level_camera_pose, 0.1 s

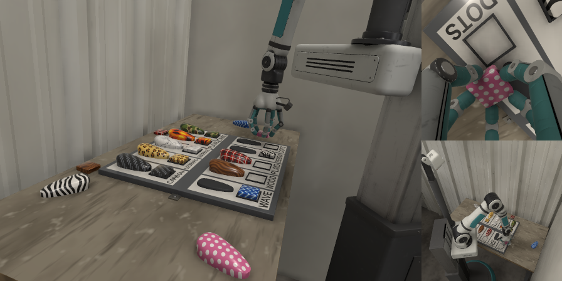R 223 269 1005, 0 100 1, -93 0 36, 45, tips 0 -31 147, 28 -9 146, 17 25 147, -18 25 146, -28 -9 147. Base. Camera 330, 3 31 95, 100 -9 0
R556567501500600501407500536045t500500500i500500500m500500500r500500500l500500500 B500500500

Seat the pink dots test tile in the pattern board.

R561569493500600500406500534031t500505498i495502498m498495498r501494498l506502498
